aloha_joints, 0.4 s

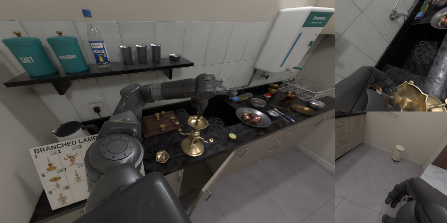R joints 87 123 -99 63 138 -69 -50, 97 -733 221, 9 32 -94, 96 -27 0, 19, tips 15 30 124, 23 64 125, 7 64 125, -10 40 66, -22 39 59. L joints 73 68 -59 121 53 -106 86, 428 366 299, 1 -1 -100, -70 -71 0, 22, tips 15 -28 124, 24 -65 126, 6 -65 125, -10 -40 66, -21 -39 59. Torso joints 381. Base. Head 57 38. Camera 36 71 666, 43 66 -62, 84 -54 0
[1.267, 1.183, -1.031, 2.107, 0.933, -1.854, 1.505, 0.23, 0.015, -0.028, 0.124, 0.024, -0.065, 0.126, 0.006, -0.065, 0.125, -0.010, -0.040, 0.066, -0.021, -0.039, 0.059, 1.519, 2.151, -1.726, 1.101, 2.404, -1.203, -0.868, 0.20, 0.015, 0.030, 0.124, 0.023, 0.064, 0.125, 0.007, 0.064, 0.125, -0.010, 0.040, 0.066, -0.022, 0.039, 0.059, 0.381, 0.000, 0.000, 0.000, 0.998, 0.663]

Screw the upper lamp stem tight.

[1.244, 1.326, -1.018, 2.127, 1.044, -1.533, 1.110, 0.03, 0.016, -0.039, 0.121, 0.023, -0.058, 0.124, 0.006, -0.058, 0.123, -0.010, -0.040, 0.064, -0.021, -0.039, 0.057, 1.518, 2.152, -1.723, 1.102, 2.405, -1.204, -0.868, 0.20, 0.015, 0.030, 0.124, 0.023, 0.063, 0.125, 0.006, 0.064, 0.125, -0.010, 0.040, 0.065, -0.022, 0.039, 0.059, 0.380, 0.000, 0.000, 0.000, 0.998, 0.663]
